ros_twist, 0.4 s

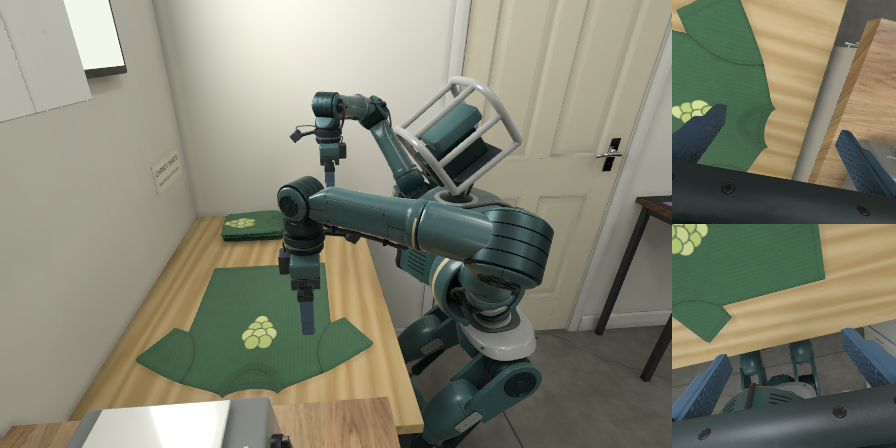R 333 -119 1119, 0 0 -100, 0 -100 0, 110. L 390 271 1034, 0 0 -100, 0 100 0, 110. Base. Camera 365 806 1458, -5 -90 -44, -100 6 -2

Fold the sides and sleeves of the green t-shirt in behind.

right_twist: {linear: {x: 0.000, y: 0.000, z: 0.000}, angular: {x: 0.00, y: 0.00, z: 0.00}}
right_gripper: {position: 0.110}
left_twist: {linear: {x: 0.000, y: 0.000, z: 0.000}, angular: {x: 0.00, y: 0.00, z: 0.00}}
left_gripper: {position: 0.110}
cmd_vel: {linear: {x: 0.044, y: -0.007}, angular: {z: 0.040}}
